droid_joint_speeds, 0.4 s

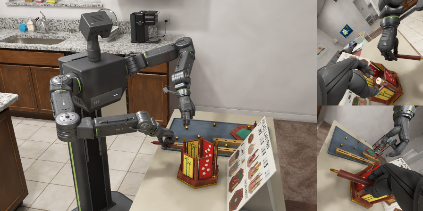R joints 80 32 -87 93 96 -45 -27, 532 10 168, 10 12 -99, 16 98 13, 0, tips 13 32 104, 20 45 105, 5 46 104, -8 34 55, -17 33 49. L joints 118 50 -120 115 77 -41 41, 528 131 242, 6 -3 -100, -84 54 -6, 31, tips 12 -18 104, 20 -61 106, 5 -61 105, -8 -34 56, -18 -33 50. Torso joints 770. Base. Camera 1419 -918 979, -64 64 -43, 71 70 -2

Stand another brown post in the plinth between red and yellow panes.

[0.02, 0.13, -0.02, 0.03, -0.01, 0.21, 0.62, 1.00, 0.000, 0.000, 0.000, 0.000, 0.000, 0.000, 0.000, 0.000, 0.000, 0.000, 0.000, 0.000, 0.000, 0.000, 0.000, -0.13, 0.21, 0.03, 0.14, -0.41, 0.59, -0.15, 0.62, 0.000, 0.000, 0.000, 0.000, 0.000, 0.000, 0.000, 0.000, 0.000, 0.000, 0.000, 0.000, 0.000, 0.000, 0.000, -0.003, 0.000, 0.000, 0.000]
